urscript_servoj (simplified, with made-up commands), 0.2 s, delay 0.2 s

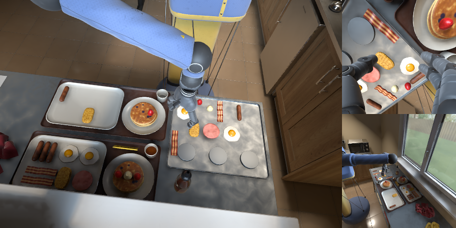R joints 97 33 -112 117 -72 -3 -44, 638 -126 121, -1 -1 -100, -81 -59 2, 94, tips 0 -59 177, 15 58 178, -15 58 178. Torso joints 752. Base. Camera 1116 -227 938, -51 6 -86, -1 100 7
servoj([1.6883, 0.5789, -1.9515, 2.0431, -1.2630, -0.0460, -0.7628])
rq_move(97)
set_thumb([0.000, -0.059, 0.177])
set_index([0.015, 0.058, 0.178])
set_middle([-0.015, 0.058, 0.178])
set_torso([0.752])
set_base([0.000, 0.000, 0.0000])

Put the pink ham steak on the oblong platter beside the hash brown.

servoj([1.7002, 0.3941, -1.9627, 1.9632, -1.2147, -0.0102, -0.4894])
